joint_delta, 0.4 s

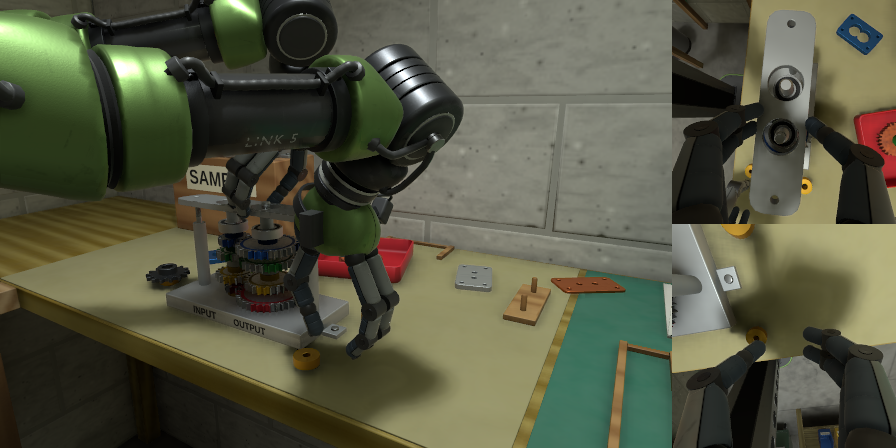R joints 19 -15 105 39 -100 79, 355 -243 54, 0 0 -100, -7 -100 0, 41, tips 0 -29 145, 12 29 146, -12 28 146. L joints -52 19 81 -40 -95 -144, 433 -74 157, -13 45 -88, 99 2 -14, 47, tips 0 32 145, 12 -30 146, -12 -35 146. Torso joints 792. Base. Camera -14 -484 286, 81 53 -26, 54 -84 -2

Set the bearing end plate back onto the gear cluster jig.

R500500500500500500501t500500500i500500500m500500500 L499503481498507507485t500473491i500517495m500528491 B500500500
